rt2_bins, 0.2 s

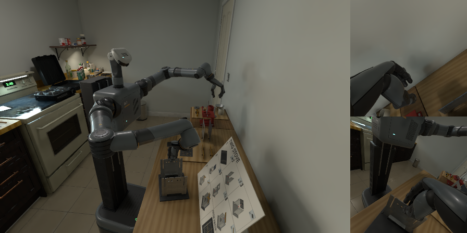R 454 -197 132, -23 -8 -97, -49 87 4, 4, tips 17 35 123, 24 56 125, 6 55 124, -13 53 121. L 633 373 321, 2 -2 -100, -98 -19 -2, 28, tips 17 -24 123, 25 -69 125, 6 -69 125, -15 -70 121. Camera 667 -893 710, -25 87 -42, 96 28 2

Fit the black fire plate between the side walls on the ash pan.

0 128 129 142 128 128 128 186 128 123 128 128 134 128 128 135 128 128 132 128 128 128 128 128 128 128 181 128 128 128 128 128 128 128 128 128 128 128 128
